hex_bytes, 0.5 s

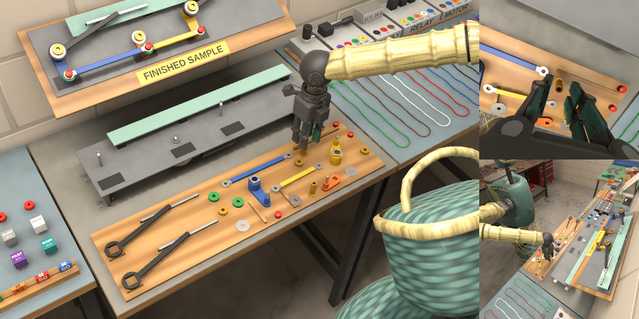R 208 1044 1013, 0 100 0, 79 0 61, 32. Camera 1120, 2 75 66, 100 -3 0

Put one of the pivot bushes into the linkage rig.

8067FD930800800800B63
